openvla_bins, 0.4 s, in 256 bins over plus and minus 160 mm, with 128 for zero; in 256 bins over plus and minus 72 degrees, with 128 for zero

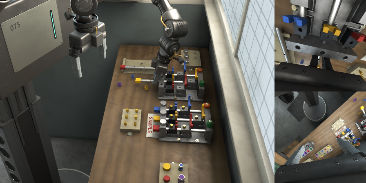R -143 -87 992, 0 78 63, 53 -54 65, 110. L 85 -53 1521, -26 73 63, -7 64 -77, 13. Base. Camera 964, 0 -78 -63

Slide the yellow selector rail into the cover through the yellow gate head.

128 128 128 128 128 128 255 128 128 128 128 128 128 77 128 128 128
